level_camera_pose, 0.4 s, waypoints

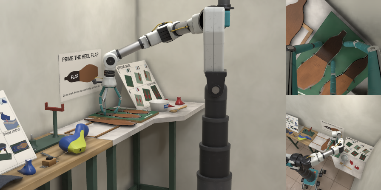R -200 515 2429, -7 100 3, 26 -1 97, 70, tips 0 -44 199, 36 20 199, -35 20 199. Base. Camera 543, 0 17 99, 100 1 0
R450629857493600503526499597070t500500500i500500500m500500500 B500500500

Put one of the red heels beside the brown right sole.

R450628857493600503526499597074t500499500i501501500m498502501
